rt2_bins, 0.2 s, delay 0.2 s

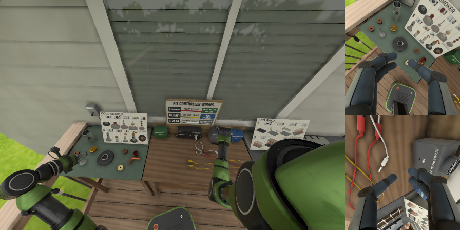R 450 -536 123, 35 -36 -87, 83 -32 46, 24, tips 0 -21 145, 12 20 147, -12 20 147. L 498 369 381, 57 8 -82, 30 -95 12, 23, tips 0 20 145, 12 -20 147, -12 -20 147. Base. Head -17 46. Camera 110 -24 973, 66 -21 -72, -30 -95 0

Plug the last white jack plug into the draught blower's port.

0 125 127 120 142 131 103 207 128 128 128 128 128 128 128 128 128 128 128 128 128 128 128 208 128 128 128 128 128 128 128 128 128 128 128 128 128 128
